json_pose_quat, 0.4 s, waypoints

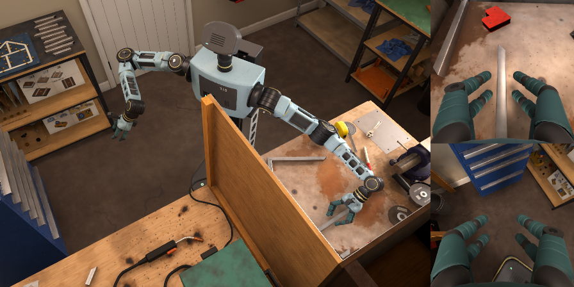R 431 -389 95, 32 -47 -82, -82 -57 0, 46, tips 19 -31 131, 19 31 131, -19 31 131, -19 -31 131. L 297 687 38, 62 -34 -71, -48 -88 1, 35, tips 19 25 131, 19 -26 131, -19 -25 131, -19 25 131. Base. Camera 1064 567 1454, -49 -30 -82, -51 86 -2
{"right": {"position": [0.431, -0.389, 0.095], "rotation": [0.139, 0.845, -0.443, 0.264], "gripper": 0.046, "thumb": [0.019, -0.031, 0.131], "index": [0.019, 0.031, 0.131], "middle": [-0.019, 0.031, 0.131], "ring": [-0.019, -0.031, 0.131]}, "left": {"position": [0.297, 0.687, 0.038], "rotation": [0.098, 0.896, -0.227, 0.370], "gripper": 0.035, "thumb": [0.019, 0.025, 0.131], "index": [0.019, -0.026, 0.131], "middle": [-0.019, -0.025, 0.131], "ring": [-0.019, 0.025, 0.131]}, "base": [0.000, 0.000, 0.000]}

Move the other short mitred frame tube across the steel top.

{"right": {"position": [0.431, -0.390, 0.095], "rotation": [0.138, 0.845, -0.443, 0.264], "gripper": 0.045}, "left": {"position": [0.297, 0.686, 0.028], "rotation": [0.096, 0.896, -0.227, 0.368], "gripper": 0.034}}
